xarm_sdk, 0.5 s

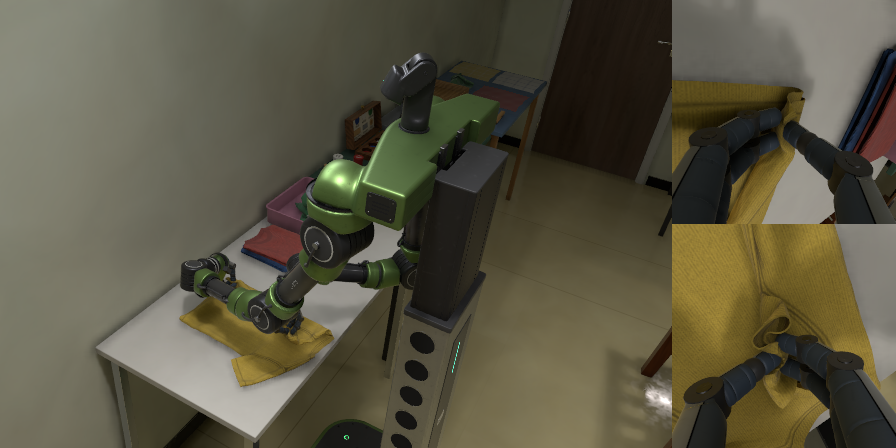R 317 15 31, -1 -26 -97, -42 -88 24, 0, tips 0 -10 145, 12 1 147, -12 2 145. L 599 -64 31, 0 -57 -82, 13 -82 57, 0, tips 0 7 147, 12 -10 147, -12 -10 147. Base. Camera -407 1178 1328, 38 -74 -55, -86 -50 8
right.set_servo_cartesian([317.5, 15.5, 31.1, 166.2, -5.5, -24.2])
right.set_gripper_position(0)
right.move_thumb(0.0, -10.4, 144.6)
right.move_index(11.5, 1.4, 146.9)
right.move_middle(-11.5, 2.4, 145.5)
left.set_servo_cartesian([598.8, -64.2, 31.3, 145.5, 4.2, 5.9])
left.set_gripper_position(0)
left.move_thumb(0.0, 6.5, 146.7)
left.move_index(11.5, -10.3, 147.0)
left.move_middle(-11.5, -9.7, 147.1)
base.move(0.0, 0.0, 0.0)

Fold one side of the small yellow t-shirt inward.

right.set_servo_cartesian([316.8, 12.7, 28.7, 166.3, -5.7, -24.2])
right.move_thumb(0.0, 12.0, 132.9)
right.move_index(11.5, -17.5, 136.1)
right.move_middle(-11.5, -12.8, 137.2)
left.set_servo_cartesian([599.0, -63.8, 30.4, 145.0, 4.1, 5.8])
left.move_thumb(0.0, -20.0, 130.8)
left.move_index(11.5, 10.4, 137.2)
left.move_middle(-11.5, 9.3, 138.5)
base.move(0.0, 0.1, 0.0)
